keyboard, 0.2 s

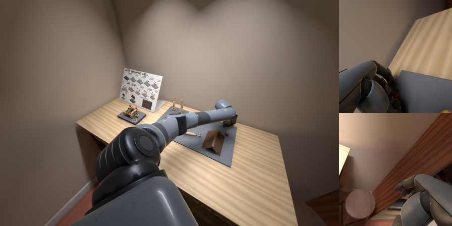R 562 260 -78, 0 100 0, 87 0 50, 96, tips 17 -13 122, 29 106 123, 6 107 125, -18 107 121. L 422 592 578, 0 100 0, -91 0 -41, 3, tips 17 -31 108, 25 -57 109, 6 -44 74, -13 -41 66. Base. Head 60 39. Camera 1399, 0 63 78, 100 0 0

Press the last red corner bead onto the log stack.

L> a1 r9 x1 thumb 0 -1 -1 index 0 -1 -1 middle 0 0 -2
